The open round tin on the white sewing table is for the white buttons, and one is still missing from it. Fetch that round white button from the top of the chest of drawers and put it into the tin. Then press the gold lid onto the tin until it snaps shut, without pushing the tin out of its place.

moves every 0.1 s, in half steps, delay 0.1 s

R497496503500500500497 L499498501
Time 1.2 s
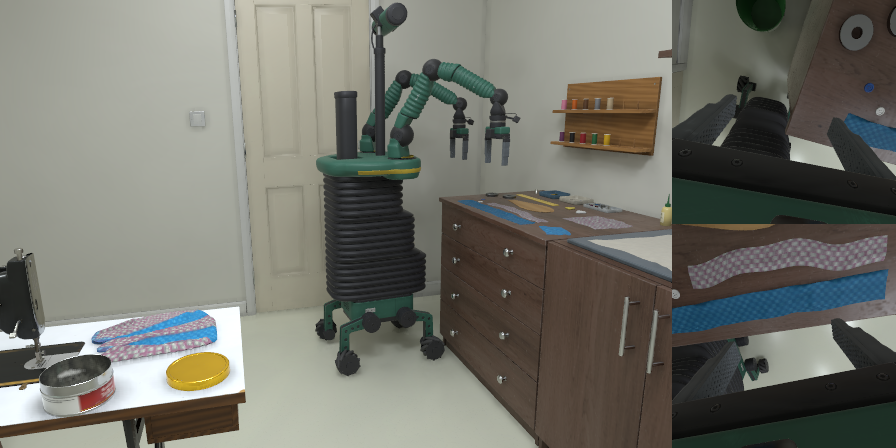C513 R666562778500600500528500404110e605461816 L656567899500600500528500404110e587465918

R497502509500498500500
R499510521500496500493
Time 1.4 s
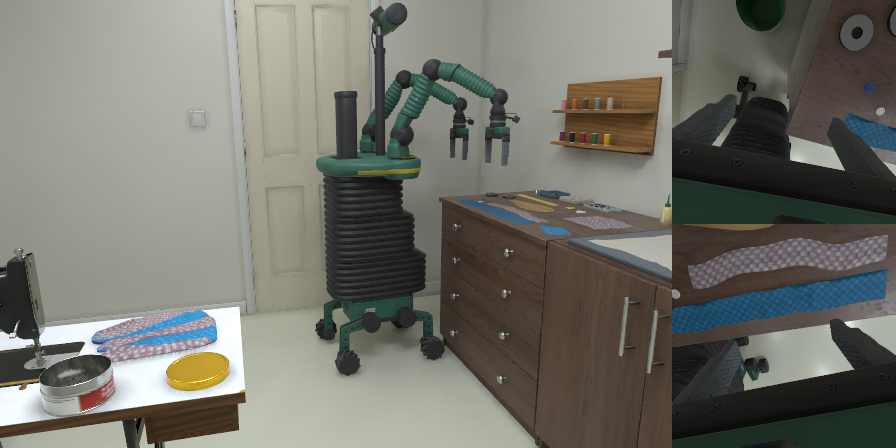C513 R666562778500600500529500404107e605461816 L656567898500600500528500404110e587465918

R500522541500494500500 L496496502
R501532564500492500492
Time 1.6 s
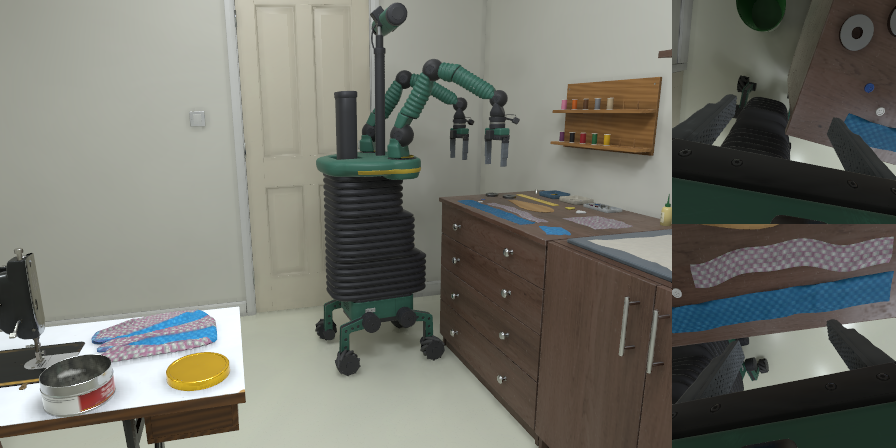C513 R666564781500600500530500405100e605461816 L656567898500600500528500404110e588465918

R501542578499490499500
R502546583499488499491
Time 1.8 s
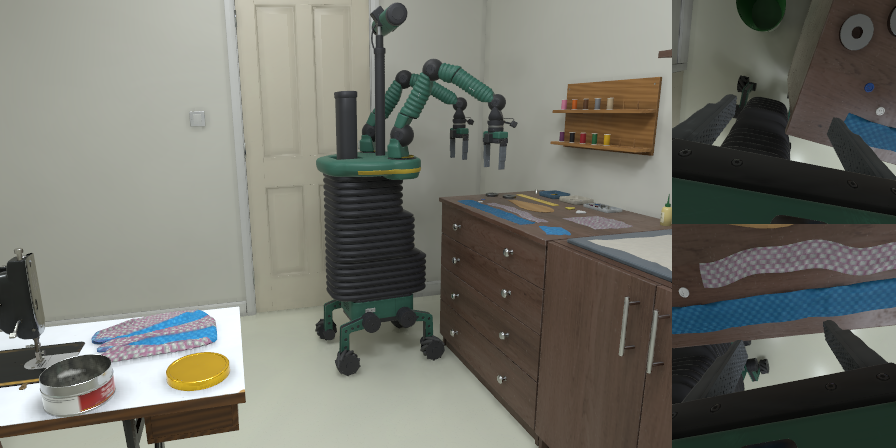C513 R667568788499600500533500406092e605461818 L656567898500600500528500404110e587465918

R503548588500486500500
R503548588501486499492
